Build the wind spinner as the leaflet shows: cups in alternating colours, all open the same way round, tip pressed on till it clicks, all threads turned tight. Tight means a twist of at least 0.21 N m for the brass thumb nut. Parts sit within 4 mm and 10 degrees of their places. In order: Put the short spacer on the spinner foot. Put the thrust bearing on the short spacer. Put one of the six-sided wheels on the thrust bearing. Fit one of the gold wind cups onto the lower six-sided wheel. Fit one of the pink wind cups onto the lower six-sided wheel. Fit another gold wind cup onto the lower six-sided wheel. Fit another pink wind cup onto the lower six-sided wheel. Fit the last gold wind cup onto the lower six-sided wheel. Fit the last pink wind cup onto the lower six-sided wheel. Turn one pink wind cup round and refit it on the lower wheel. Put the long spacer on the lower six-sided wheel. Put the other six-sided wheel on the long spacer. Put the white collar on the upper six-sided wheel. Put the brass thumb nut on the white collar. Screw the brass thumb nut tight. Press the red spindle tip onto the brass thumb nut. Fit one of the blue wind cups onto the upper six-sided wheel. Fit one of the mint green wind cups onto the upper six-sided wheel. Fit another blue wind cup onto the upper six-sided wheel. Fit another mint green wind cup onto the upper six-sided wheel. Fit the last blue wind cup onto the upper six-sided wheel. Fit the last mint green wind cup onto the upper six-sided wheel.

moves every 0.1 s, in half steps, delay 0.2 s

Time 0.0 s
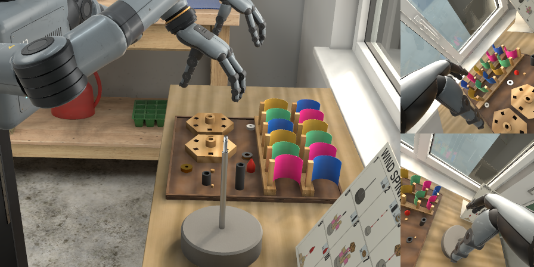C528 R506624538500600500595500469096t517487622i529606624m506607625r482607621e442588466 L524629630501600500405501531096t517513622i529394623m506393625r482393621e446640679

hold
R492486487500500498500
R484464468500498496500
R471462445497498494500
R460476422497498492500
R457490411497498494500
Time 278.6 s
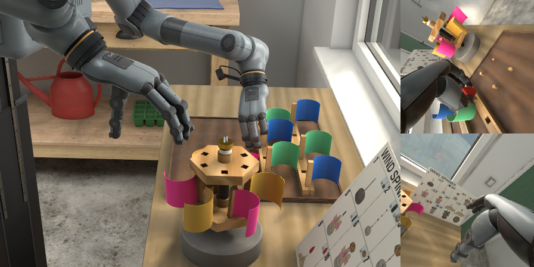C528 R480607457521598494593478471096t517487622i529606623m506607625r482607621e366532451 L535677578525596493520502598012t516467623i525436625m506441623r487458557e457623652

L480436422500472500500
L477444414500468500500
L477450412500468500500e508530435
L477452410500466500500e509528424
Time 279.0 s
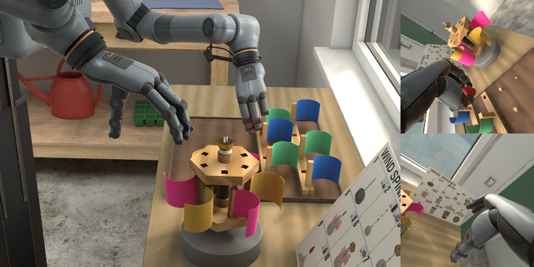C528 R480607457521598494593478471096t517487622i529606623m506607625r482607621e366532451 L531657563526596498499502600012t516467623i525436625m506441623r487458557e457626647

L475452410500466500500e514522418
L475452410500466500500
L477452410500464500500
L477452412500464498500
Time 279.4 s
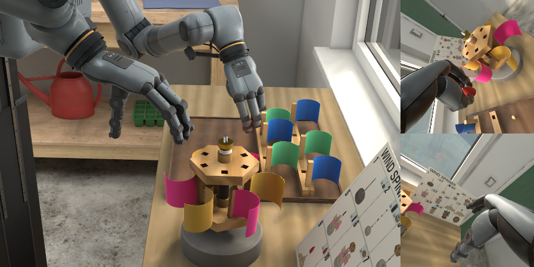C528 R480607457521598494593478471096t517487622i529606623m506607625r482607621e366532451 L526646544525597505474502596012t516467623i525436625m506441623r487458557e460632631

L477452412502466498500e535490411
L477454414502468500500e559472426
L481460430500472500500e566462446
L487470447498478500500e556462461
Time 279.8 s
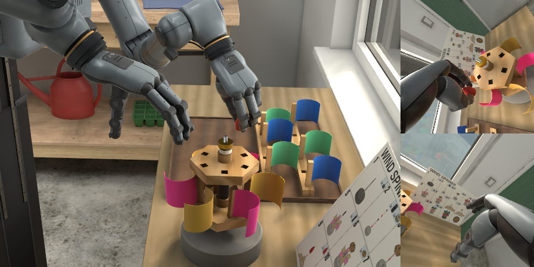C528 R480607457521598494593478471096t517487622i529606623m506607625r482607621e366532451 L521635524523596512448502586012t516467623i525436625m506441623r487458557e466632610

L495484472498488500500e532478478
Lt505480493i499516495r500499500e509492493
L498500502
hold
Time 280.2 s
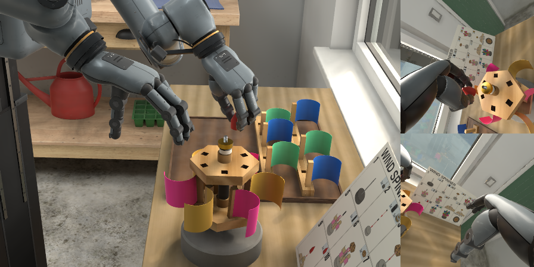C528 R480607457521598494593478471096t517487622i529606623m506607625r482607621e366532451 L518629512521596515435502576012t516467623i525436625m506441623r487458557e477625601

L500500500500500500500t504487496i499513496m500503499
Li499512496m500502499
L491502493t503487496e504498500
L473508479496500500500e510492501
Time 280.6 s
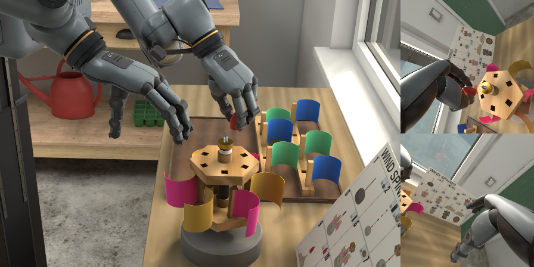C528 R480607457521598494593478471096t517487622i529606623m506607625r482607621e366532451 L518629512521597515435503576012t517467623i525436625m506442622r486457557e477625601

L471510477e510492501
L484512488e504498502
L494514497498500500500
L498514498
